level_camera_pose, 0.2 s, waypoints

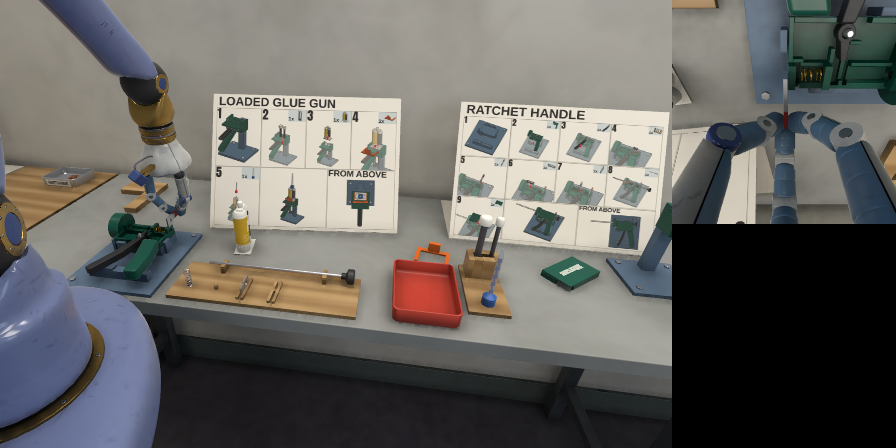R -318 376 703, 1 100 8, -78 -4 62, 0, tips 0 -7 147, 8 6 147, -4 4 145. Base. Camera 443, 1 50 86, 100 -2 0
R420594426501600508422496562000t500500500i500500500m500500500 B500500500

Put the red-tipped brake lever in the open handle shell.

R418597426501600504423498564000t500504497i496496497m501499499
